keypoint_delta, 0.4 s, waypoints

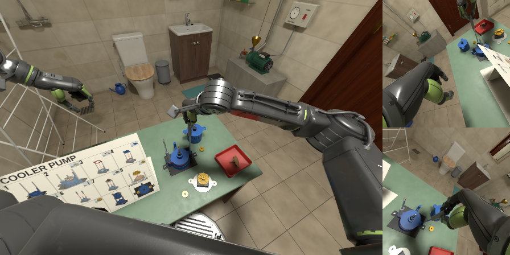R -5 377 343, -4 100 4, -41 -5 91, 7, tips 16 33 124, 24 56 126, 6 54 125, -10 43 56, -22 42 51. L -398 326 371, 0 100 0, -82 1 -57, 17, tips 15 -24 124, 15 -70 125, 7 -43 74, -10 -41 67, -21 -39 60. Base. Head 11 50. Camera 662, 0 77 64, 100 0 0

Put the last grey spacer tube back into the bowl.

R520580510458494488463495476t501509497i498492497m500496498r500500500l500500500 L500499500504501503496501497t500500500i500500500m500500500l499500500 B500500500 E499500
